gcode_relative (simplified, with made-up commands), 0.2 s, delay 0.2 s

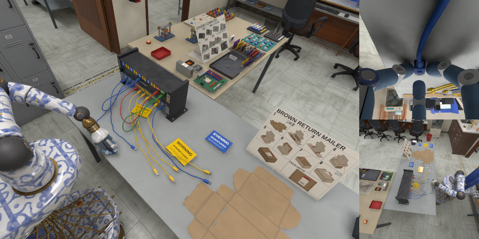R 367 -22 19, 10 -63 -77, 91 -25 32, 20, tips 0 -16 145, 16 10 146, -16 9 146. Base. Camera 167 -582 944, 52 38 -77, 67 -74 8

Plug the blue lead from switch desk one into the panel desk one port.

G91 G1 X0.0 Y0.0 Z0.0 A-0.2 B0.1 C-0.1 S14.6
M100 (thumb) 0.0 -2.9 -0.1
M100 (index) 3.4 2.4 0.0
M100 (middle) 1.2 -0.7 0.1
